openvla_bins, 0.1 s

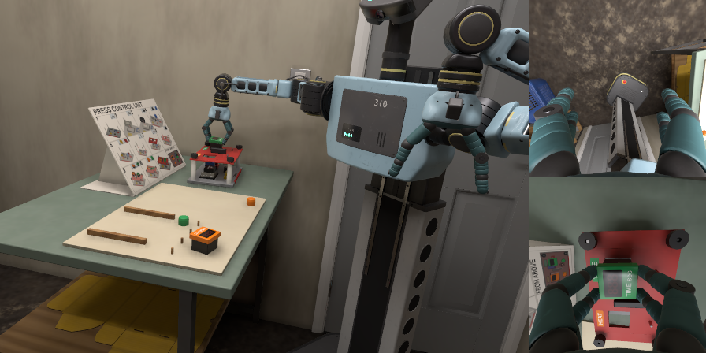R -191 -151 1513, -16 92 35, 98 18 -3, 47, tips 19 -32 131, 19 32 131, -19 32 131, -19 -31 131. L 284 -4 622, -9 95 28, -90 -20 39, 112, tips 19 66 131, 19 -66 131, -19 -66 131, -19 66 131. Base. Camera 1237, 9 -96 -28

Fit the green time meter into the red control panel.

128 128 128 127 128 128 74 128 128 128 128 128 128 128 128 128 128 128 128 128 128 128 128 128 128 255 128 128 128 128 128 128 128 128 128 128 128 128 128 128 128
